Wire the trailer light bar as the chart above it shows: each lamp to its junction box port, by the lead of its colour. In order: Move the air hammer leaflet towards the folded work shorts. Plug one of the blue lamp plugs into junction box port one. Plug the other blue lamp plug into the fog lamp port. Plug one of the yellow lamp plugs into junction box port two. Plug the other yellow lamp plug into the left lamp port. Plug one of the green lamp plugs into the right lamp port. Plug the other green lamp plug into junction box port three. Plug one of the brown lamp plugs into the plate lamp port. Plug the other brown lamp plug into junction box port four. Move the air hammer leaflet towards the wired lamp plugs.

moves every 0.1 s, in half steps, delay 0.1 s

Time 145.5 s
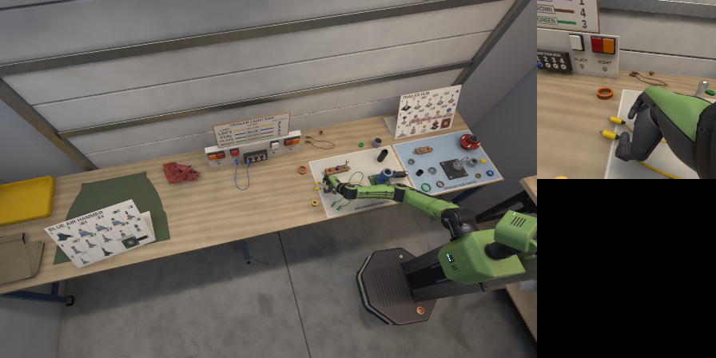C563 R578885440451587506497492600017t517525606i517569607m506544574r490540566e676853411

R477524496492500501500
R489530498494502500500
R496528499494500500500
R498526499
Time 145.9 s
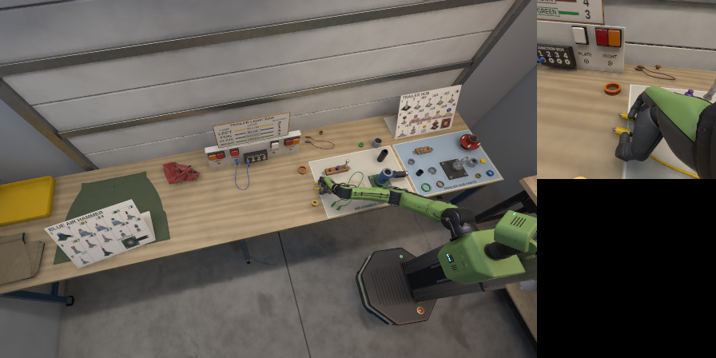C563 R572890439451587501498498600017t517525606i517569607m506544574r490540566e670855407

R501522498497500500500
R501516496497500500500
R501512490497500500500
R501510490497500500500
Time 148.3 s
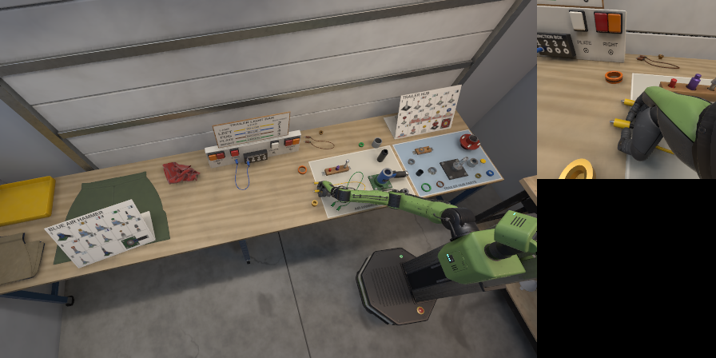C563 R572897436451587497498502600004t517533606i518559607m506543573r490540565e670857404

Rm500500497r500500497
Rm500500497
Rt500505498i500494498m500500497r500501497
R500498500t500507497i501493497m500500497
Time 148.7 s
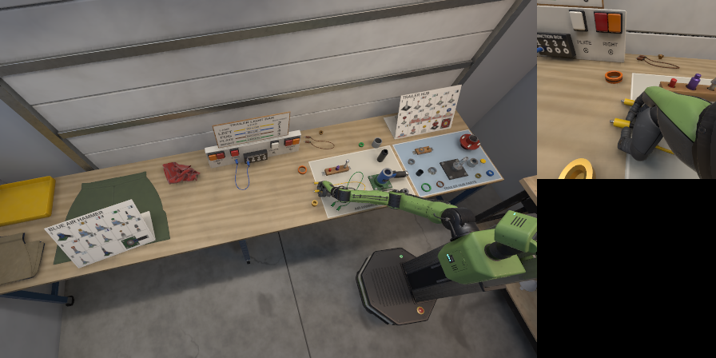C563 R572897435451587497498502600003t518534605i519559607m506544569r490540560e670857404

R500486500t501512494i502488494m500500497r500501498
R500468500503502500500t502514493i503486493r500501498
R499446502503504503500t501510495i502490495m500501498
R499434502505506504500t500507497i501493497m500501498r500501498
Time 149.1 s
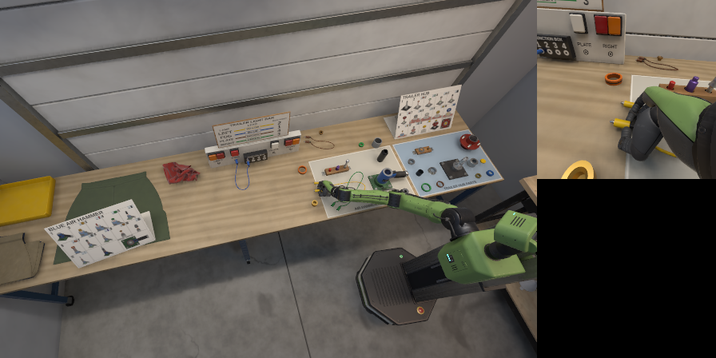C563 R572894436451587498498501600002t518534606i518558607m506544565r490541558e670856405

R502424501503510505500r500501499
R504416501502514507500t501507497r500501499
R506410502501516508500
R507408504501518508500t502509495i502491495
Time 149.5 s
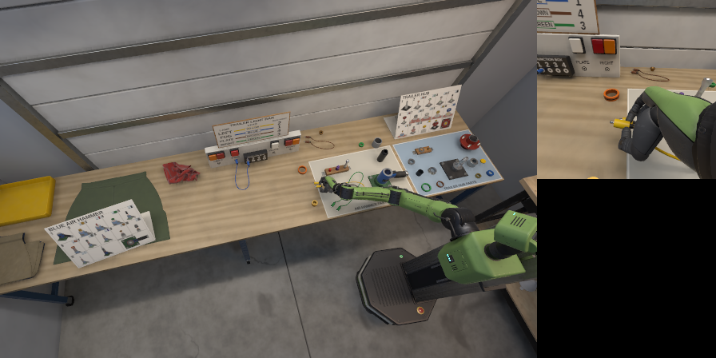C563 R572879436448585504505499600003t517534606i518558608m506545563r490543556e669853408

R512410505501518508500t501511494i502489494
R513410506501518511500t501513493i502488493
R513412506502516513500t502514492i503486492
R515410507504514517500t502516491i503485491
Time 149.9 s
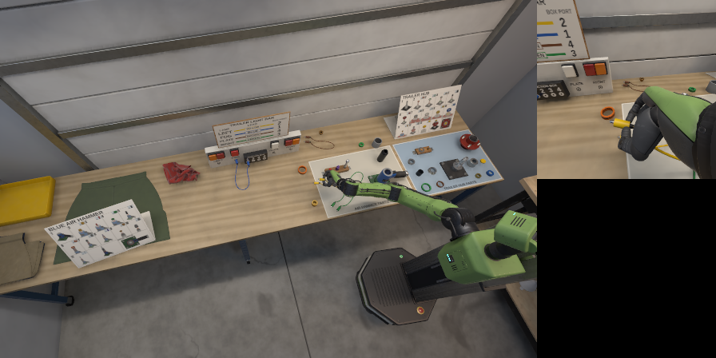C563 R574860437443581511518499598002t518534606i518558607m506545563r490543556e667848412

R513412506506510518500t502515492
R513410506510506519500t501511495i502490495m500501499
R510410506511502520500t501507497i501493497
R510412504510502522500
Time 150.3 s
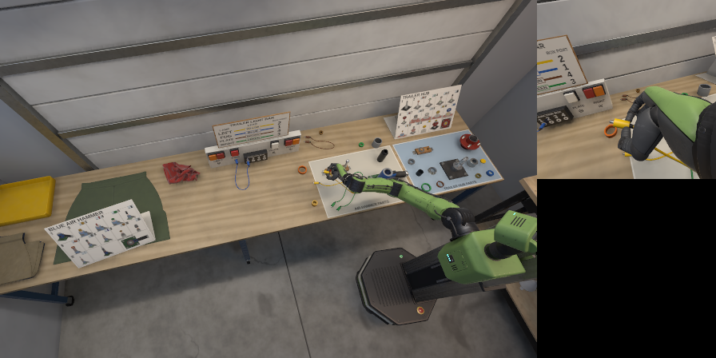C563 R577840439434572519526498597002t518534606i519558607m506545563r490543556e666841416

R509412502509502523500t501507496i501493496
R507412501509502523500
R506412502508502525500
R506412502505502528500
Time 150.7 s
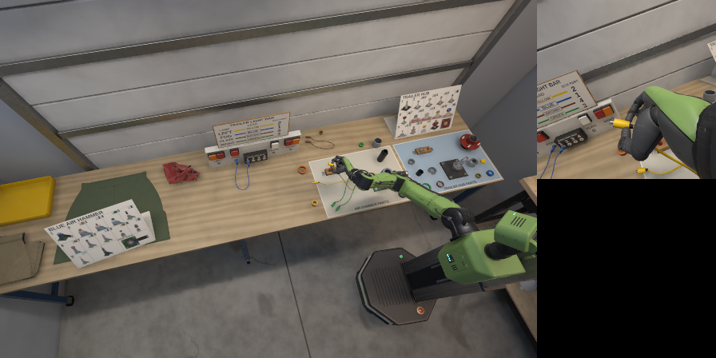C563 R578821440423559525528496596003t518534606i519558608m506546562r490543556e667835421

R506412502502504528500
R507412501499504528500
R507412501496504529500
R506412502494504532500
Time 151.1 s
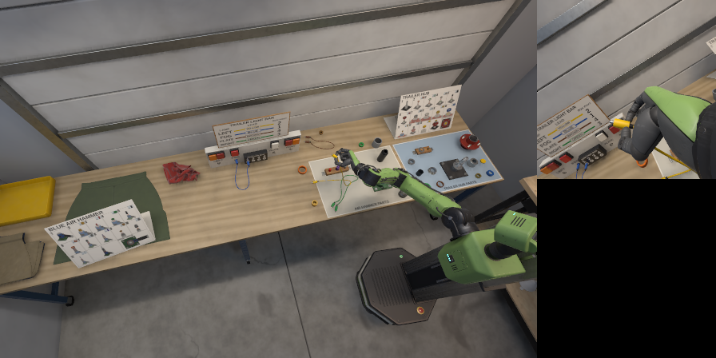C563 R579805441415544527530499595003t518534606i519558608m506546562r490543556e666829424

R506412502491504532500
R506414502488504532500t501508496i501492495
R504420501487502531500
R504426501487502531500t501510495i501490495
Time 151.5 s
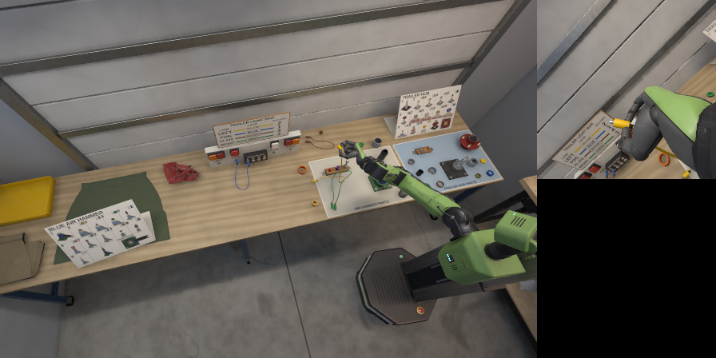C563 R580785441408526528532511594003t518534606i519558608m506546562r490543556e662823423

R504436501486502528500t502512494i502489494
R504446501488502524500t501511494i502490494
R503468500492500512500t501507497i501493497
hold
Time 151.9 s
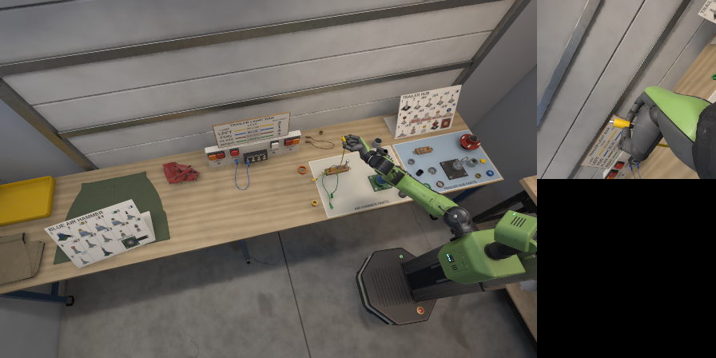C563 R581769441404508527528529591003t518534606i519558607m506546562r490543556e656819421

hold
hold
hold
hold
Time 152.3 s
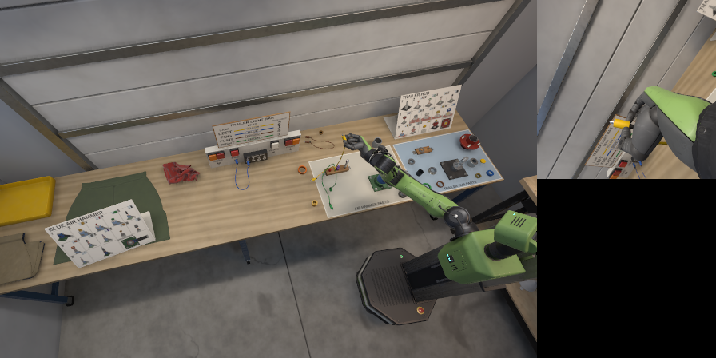C563 R581767441404507527528530591003t517534606i518558608m506546562r490543556e656819421

hold
hold
hold
hold
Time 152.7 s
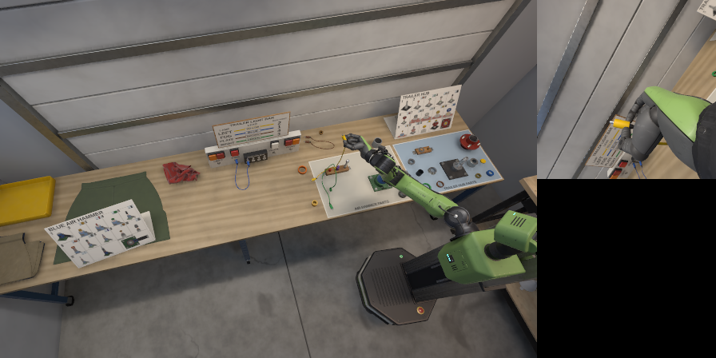C563 R581767441404506527528530591003t517534606i518558608m506546562r490543556e656819421

hold
hold
hold
hold
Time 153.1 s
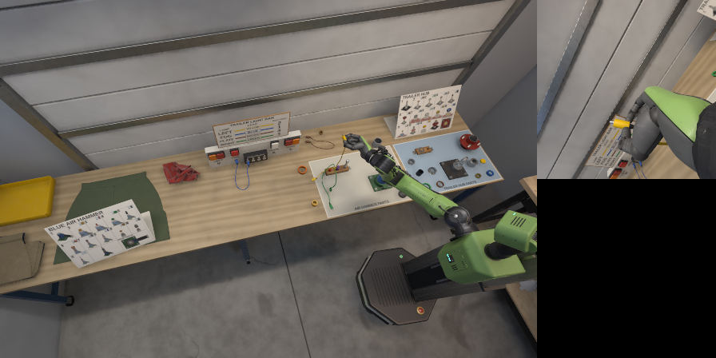C563 R581767441404507527528530591003t517534606i518558608m506546562r490543556e656819421

hold
hold
hold
hold
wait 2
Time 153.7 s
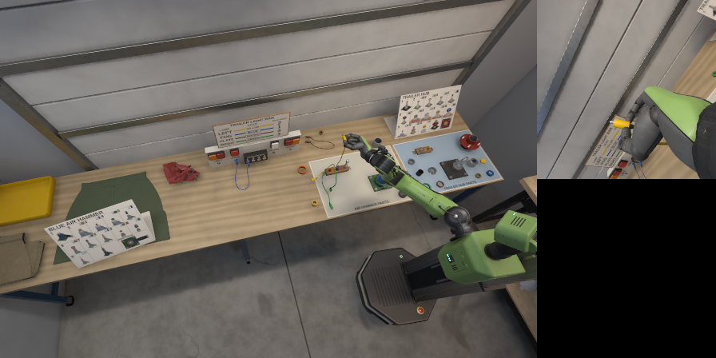C563 R581767441404507527528530591003t517534606i518558608m506546562r490543556e656819421

hold
hold
hold
hold
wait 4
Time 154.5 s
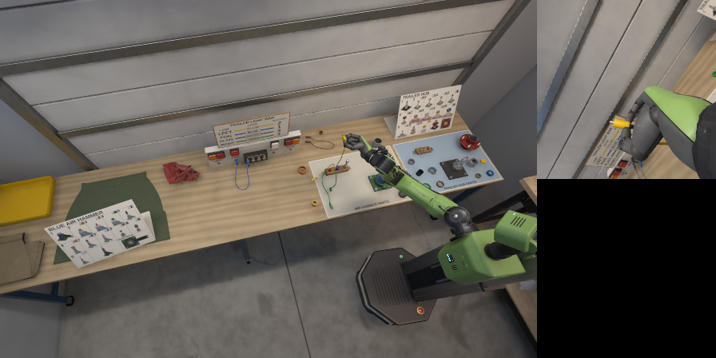C563 R581767441404507527528530591003t517534606i518558608m506546562r490543556e656819421

hold
hold
hold
hold
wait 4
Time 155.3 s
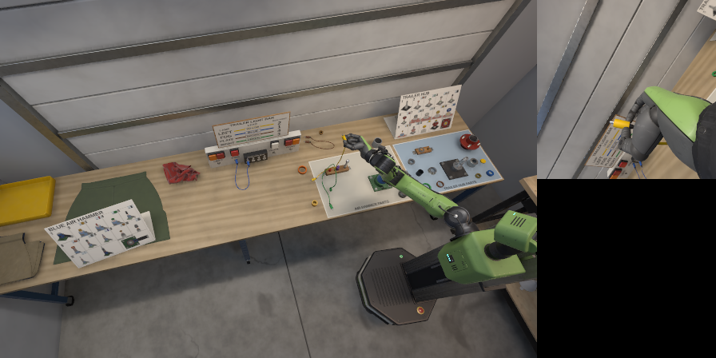C563 R581767441404507527528530591003t517534606i518558608m506546562r490543556e656819421

hold
hold
hold
hold
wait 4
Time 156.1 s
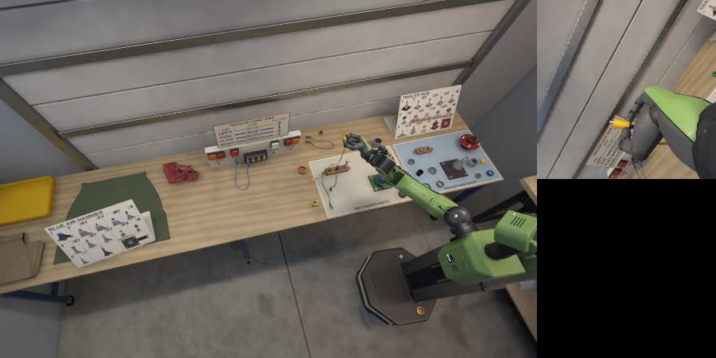C563 R581767441404507527528530591003t517534606i518558608m506546562r490543556e656819421

hold
hold
hold
hold
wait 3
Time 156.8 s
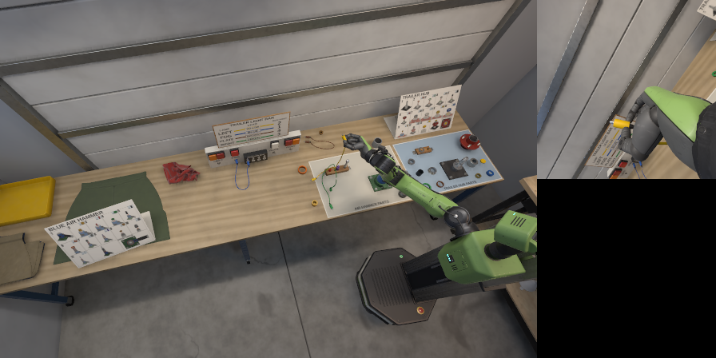C563 R581767441404507527528530591003t517534606i518558608m506546562r490543556e656819421

hold
hold
hold
hold
hold
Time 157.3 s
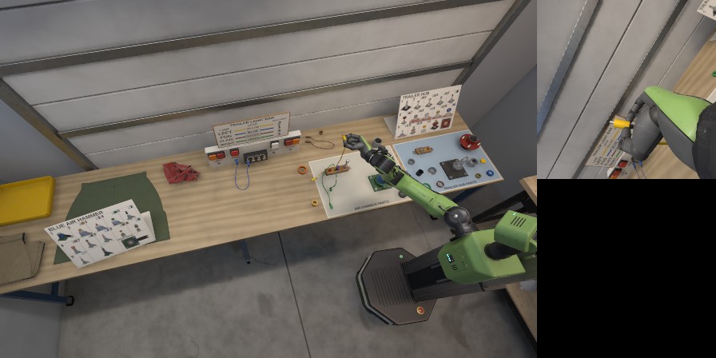C563 R581767441404507527528530591003t517534606i518558608m506546562r490543556e656819421

hold
hold
hold
hold
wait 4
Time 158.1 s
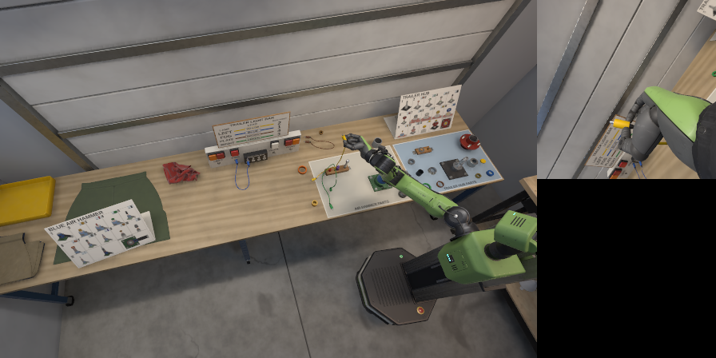C563 R581767441404507527528530591003t517534606i518558608m506546562r490543556e656819421

hold
R504484498496500507500
R507470495493500515500
R508458494490500521500
R511452494488500524500
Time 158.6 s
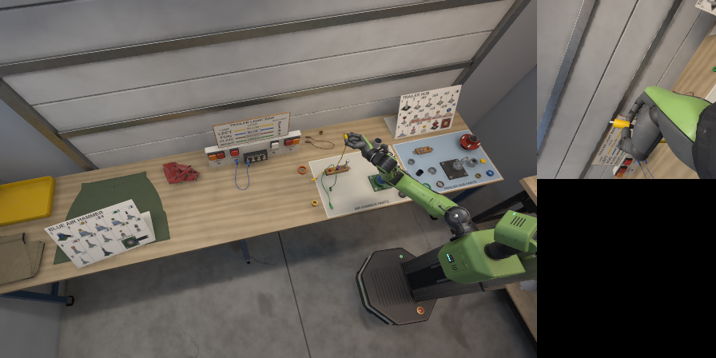C563 R582763441404501527526535590003t517534606i518558608m506546562r490543556e655818420

R511448494486500525500
R511446494485498527500
R511446494486498528500
R512446495486498528500
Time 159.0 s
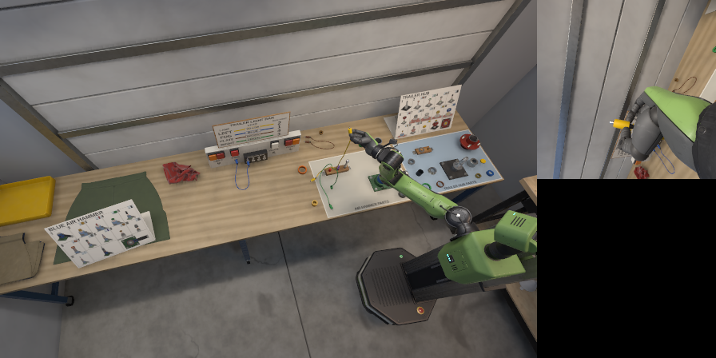C563 R584751440405486527517548586003t517534606i518558608m506546562r490543556e651814418

R512446495486498528500
R512446495489496528500
R512450495498496524500
R511454496506496524500
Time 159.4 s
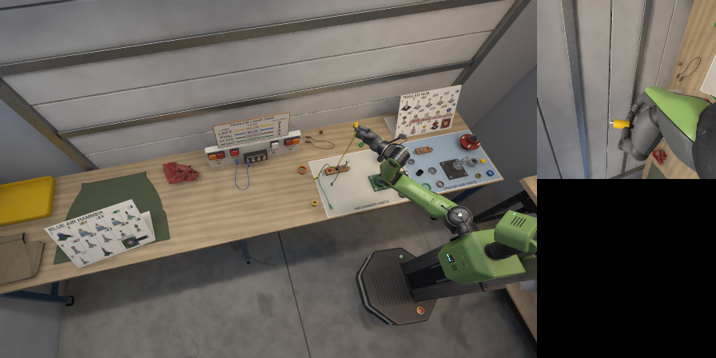C563 R586740439409469527505557582003t517534606i518558608m506546562r490543556e647810416

R511460496507498522500
R508470497507498517500t502508496i502492495
R503482497505498510500t502510495i502490494
R500492497t502512494i503488493
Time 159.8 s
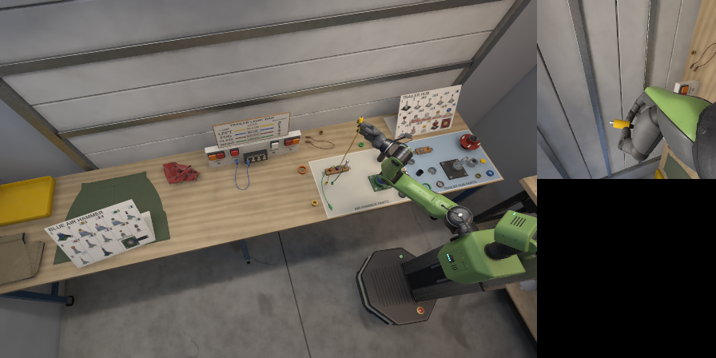C563 R589732438413456524496553584003t518534606i519558607m506546562r490543556e648809417

Rt502514493i503487492
Rt502515492i501485491
Rt503517490i499484490
Ri503485490
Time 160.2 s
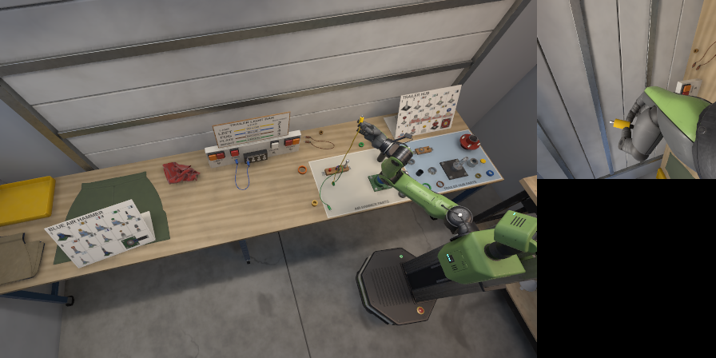C563 R588731438414455523495553585003t517534606i518557607m506546562r490543556e648809417

R503502500
hold
hold
hold
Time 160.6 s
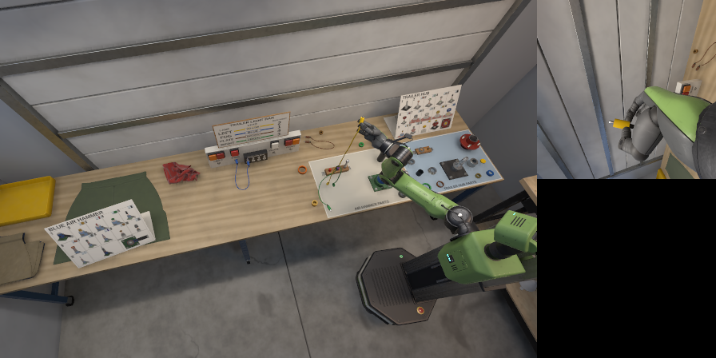C563 R589732438414455524496553585003t517534606i520558607m506546562r490543556e648809418

R501498498500500500500
hold
hold
R498500499
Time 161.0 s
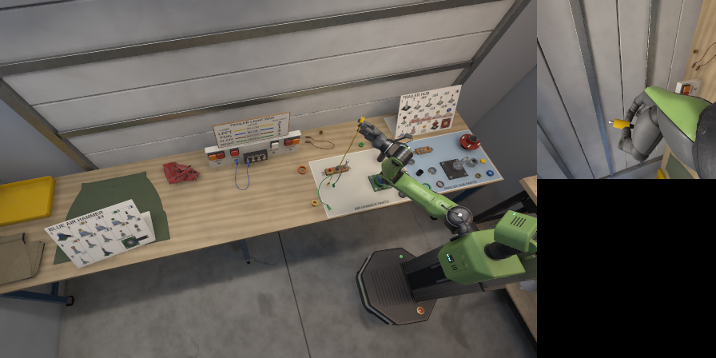C563 R589731438414455524496553585003t517534606i520558607m506546562r490543556e648809417

hold
hold
hold
hold
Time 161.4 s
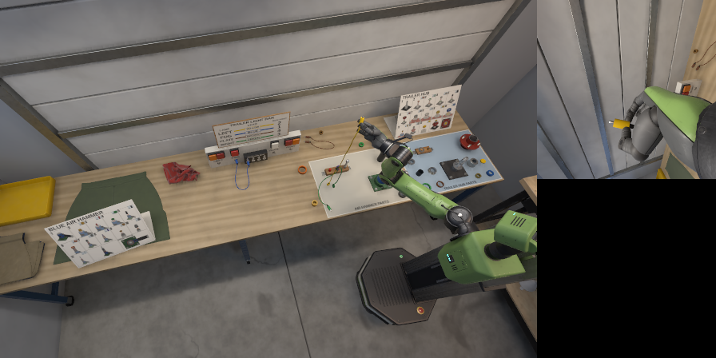C563 R589731438414455523496553585003t517534606i520558607m506546562r490543556e648809417

hold
hold
hold
Rt504517490i502485491
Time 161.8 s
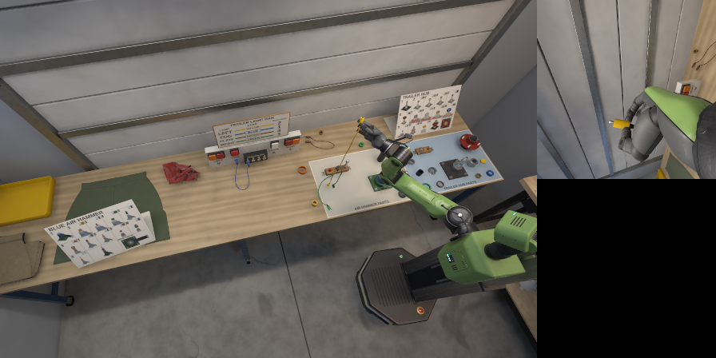C563 R589732438414455523496553585003t517534606i520558607m506546562r490543556e648809417

hold
hold
hold
hold
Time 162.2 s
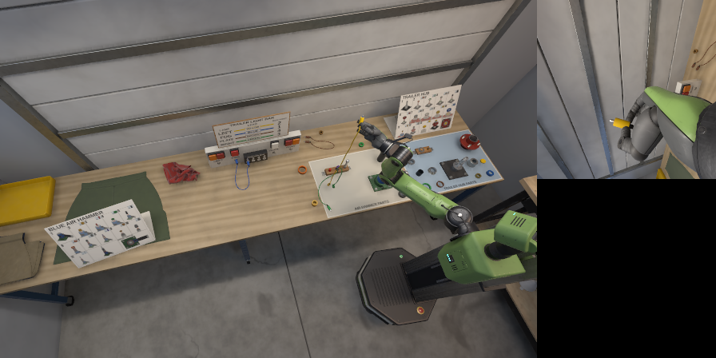C563 R589732438414455523496553585002t518534606i518557607m506546562r490543556e648809417

hold
hold
hold
hold
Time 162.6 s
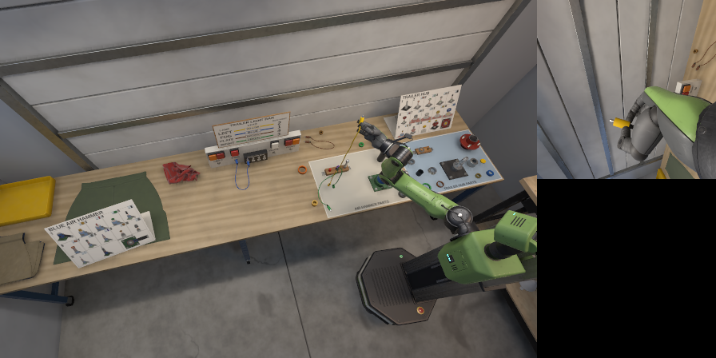C563 R589732438414455523496553585002t518534606i518557607m506546562r490543556e648809417

hold
hold
R508482497498498506500
R517464493495496512500
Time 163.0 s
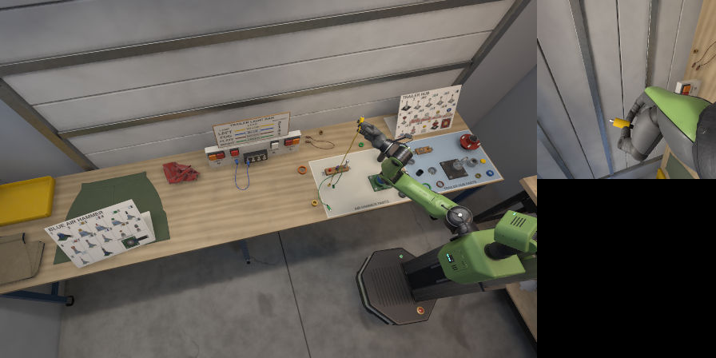C563 R589732438414455523496553585002t519534606i518557607m506546562r490543556e648809417

R519450490494494516500
R520442489493492518500
R522436490490492521500
R522434493489490519500
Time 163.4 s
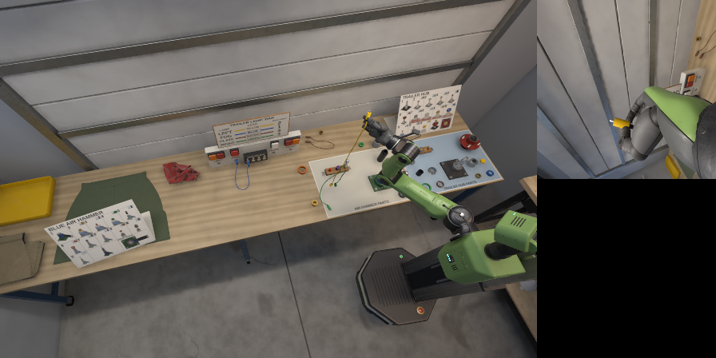C563 R592722436418448522487556582002t519534606i518558607m506546562r490543556e644804414

R522432493490490521500
R524432494493490520500
R522438496497492521500
R520444496503496521500
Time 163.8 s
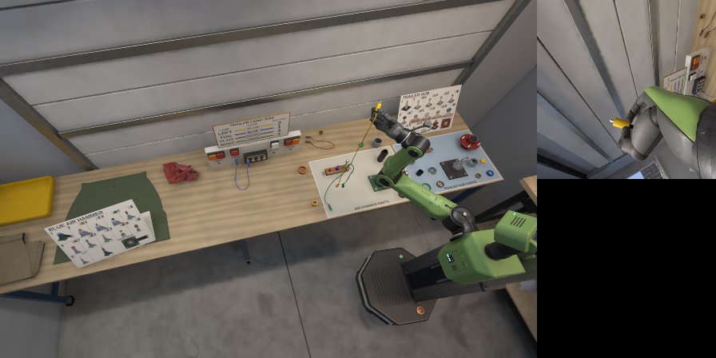C563 R598705435426436520471558576002t519534606i518558607m506546562r490543556e639795409

R517452499507498519500
R513460498510498516500
R508476497
R504492498502500504500
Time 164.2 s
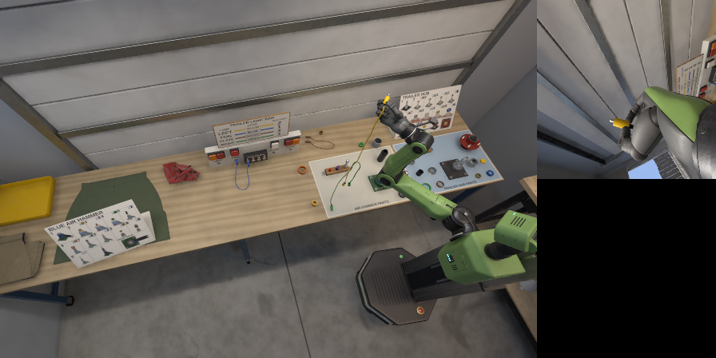C563 R601696434434427516463550578002t519534606i518558607m506546562r490543556e638791408

hold
R500500500
hold
hold
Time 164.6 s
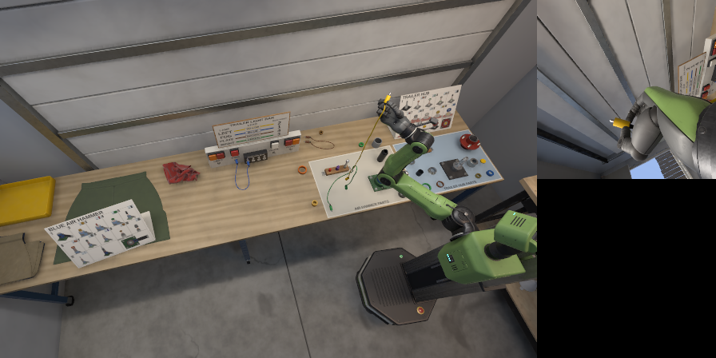C563 R602695434435426516462550578002t519534606i518558607m506546562r490543556e638791408

hold
hold
hold
hold
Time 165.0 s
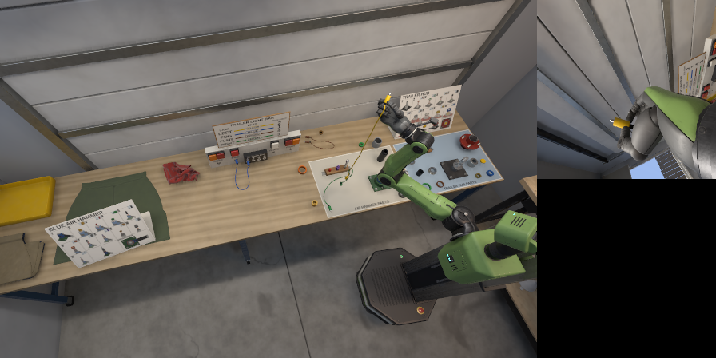C563 R602695434435426515462550578002t519534606i518558607m506546562r490543556e638791408

hold
hold
hold
hold
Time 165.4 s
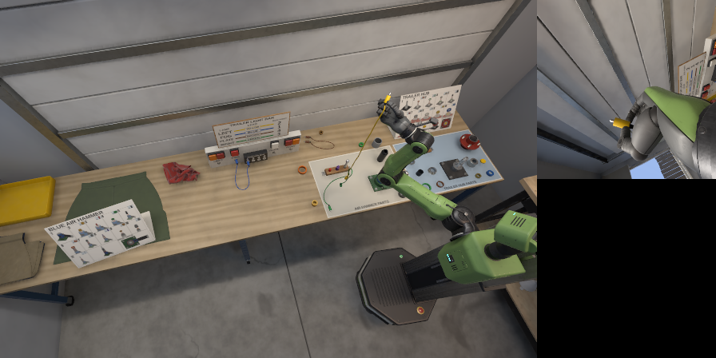C563 R602695434435426515462550578002t519534606i518558607m506546562r490543556e638791408

hold
hold
hold
hold
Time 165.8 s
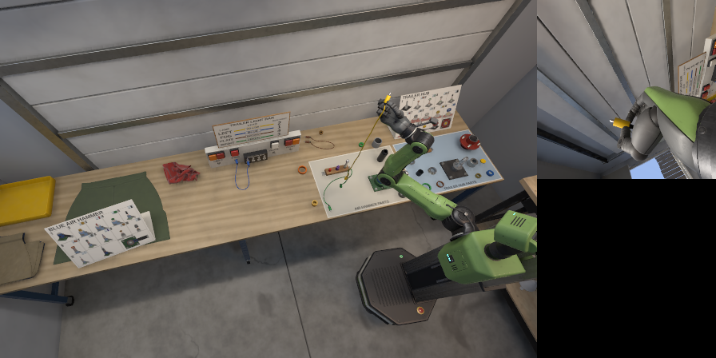C563 R602695434435426515462550578002t519534606i518558607m506546562r490543556e638791408

hold
hold
hold
hold
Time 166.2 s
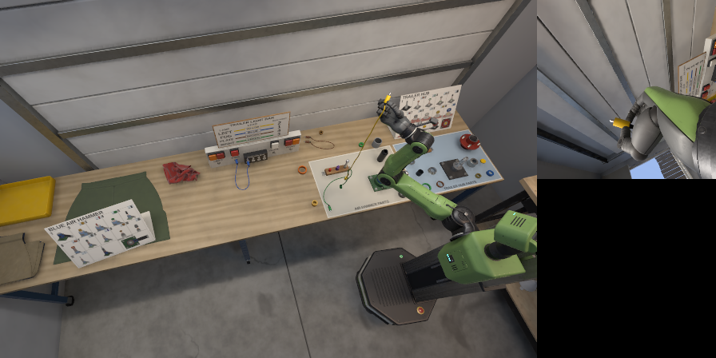C563 R602695434435426515462550578002t519534606i518558607m506546562r490543556e638791408

Rt501517491
hold
hold
hold
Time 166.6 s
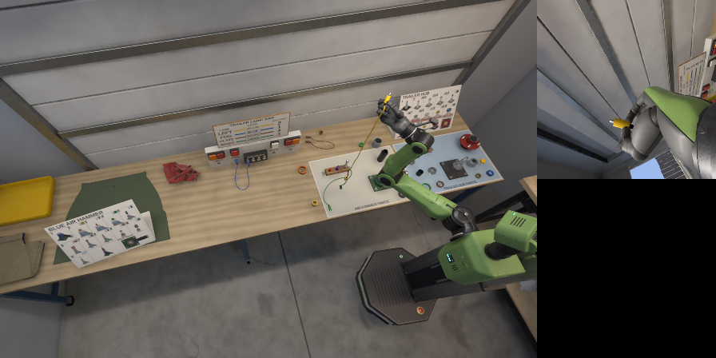C563 R602695434435426515462550578002t518534606i518558607m506546562r490543556e638791408

hold
hold
hold
hold
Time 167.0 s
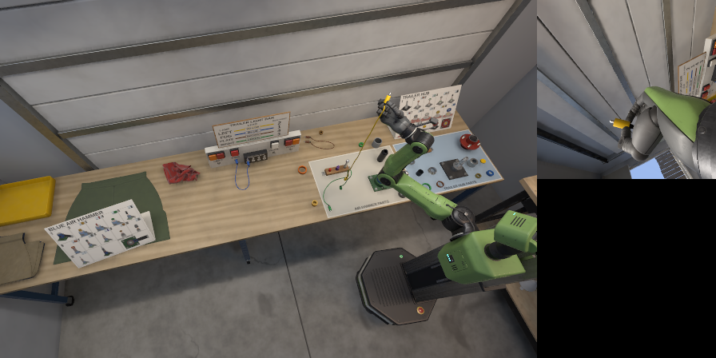C563 R602695434435426515462550578002t518534606i518558607m506546562r490543556e638791408

R501494498
R501482498e500484500
R500468497e502468501
R500454497t502518490i504483490e500456500
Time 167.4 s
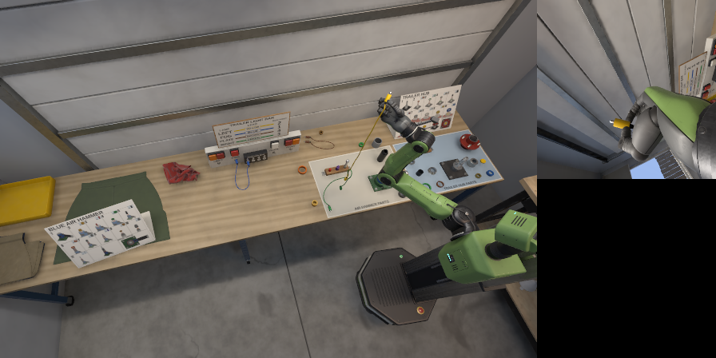C563 R602694434434426515462550578002t518534606i518558607m506546562r490543556e638790408

R501444498e498446496
R500440500e495442493
R498444499e497446495
R498452499e498454499
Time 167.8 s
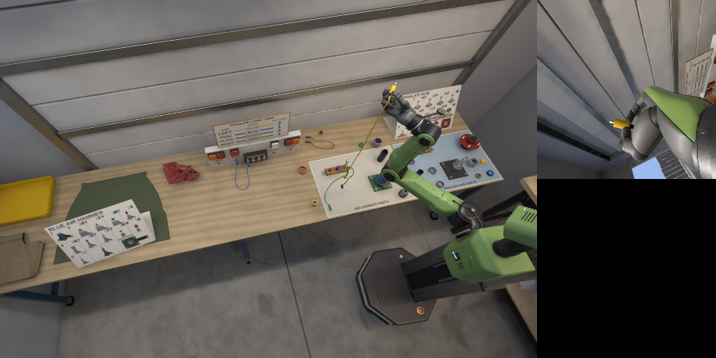C563 R602683434434426515462550578002t517534606i518558607m506546562r490543556e638779407

R501454498500502500500e500456500
R501452498e500454500
R501452498e498452499
R500454497e500454500
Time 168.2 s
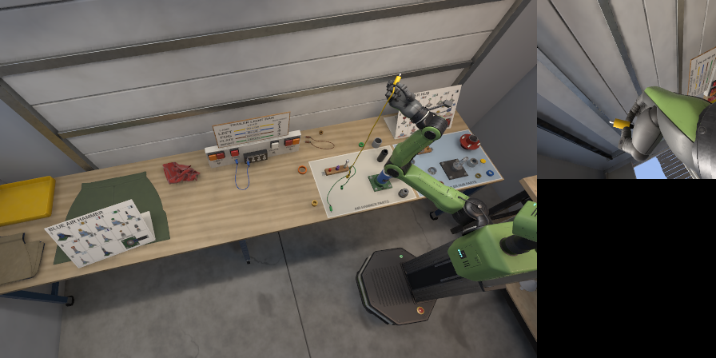C563 R602671434434426515462549578002t517534606i518558607m506546562r490543556e638769407

R498458499e502458501
R500466500e503466505
R500480500e502480504
hold
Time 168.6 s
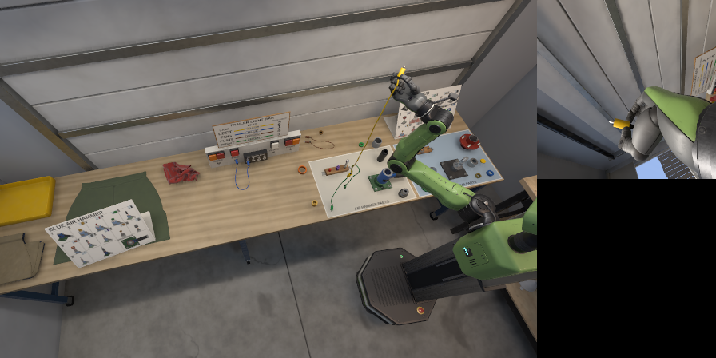C563 R602664434435426515462550578002t517534606i518558607m506546562r490543556e638760408

hold
hold
R501498498
hold
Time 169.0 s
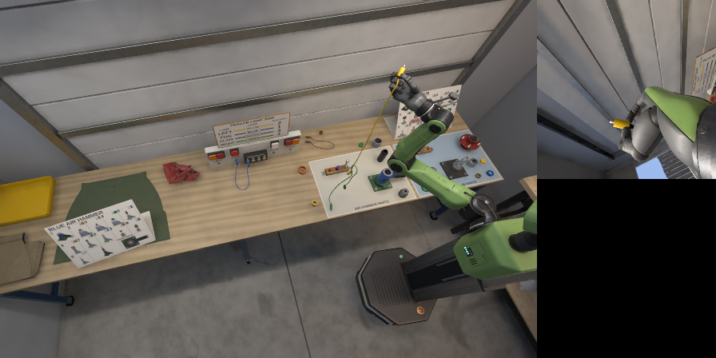C563 R601663434434426515462550578002t517534606i518558607m506546562r490543556e639759408

hold
hold
hold
hold
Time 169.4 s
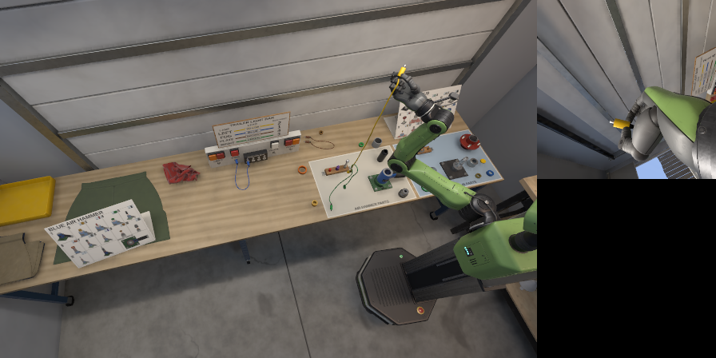C563 R602663434435426515462550578002t517534606i518558607m506546562r490543556e639759408

hold
hold
hold
hold
